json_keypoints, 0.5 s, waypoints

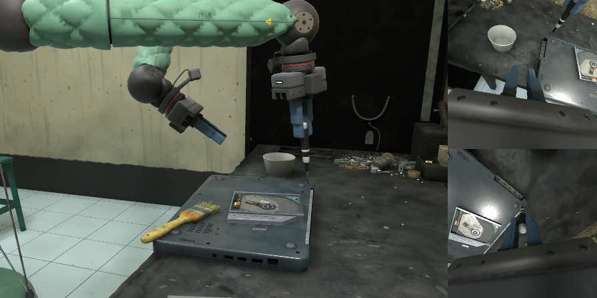R 1105 -39 138, 12 5 -99, 58 81 11, 14. L 911 22 99, 81 11 -57, 14 -99 0, 16. Camera 1162 -847 292, -26 94 -24, 96 27 0
{"right": {"points": [1090.8, -45.3, 256.8, 1094.7, -53.2, 135.9, 1114.5, -25.2, 139.6]}, "left": {"points": [814.2, 8.7, 167.9, 914.0, 4.2, 99.0, 908.9, 40.4, 98.9]}}

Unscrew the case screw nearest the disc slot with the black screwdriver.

{"right": {"points": [1091.3, -40.9, 253.6, 1108.9, -47.9, 134.6, 1099.6, -30.1, 133.9]}, "left": {"points": [814.0, 8.6, 167.4, 913.9, 4.2, 98.5, 908.8, 40.3, 98.5]}}
